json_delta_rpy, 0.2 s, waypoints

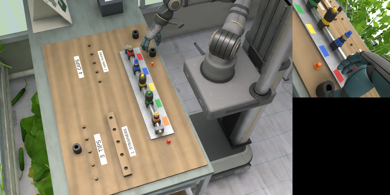R 296 -181 73, 1 0 -100, 95 31 1, 48, tips 13 9 105, 20 69 105, 5 70 105. Base. Camera 626 767 1135, -17 -54 -82, -95 30 0

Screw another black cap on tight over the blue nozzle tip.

{"arm": {"position": {"x": -7.2, "y": -6.7, "z": -14.1}, "rotation": {"roll": -0.6, "pitch": 0.3, "yaw": 1.5}, "grip": 0.60, "thumb": {"thumb_x": 0.2, "thumb_y": -0.1, "thumb_z": 0.0}, "index": {"index_x": 0.0, "index_y": 0.1, "index_z": 0.0}, "middle": {"middle_x": -0.1, "middle_y": 0.6, "middle_z": -0.8}}, "base": {"forward": -0.2, "left": 0.0, "turn_left": 0.0}}
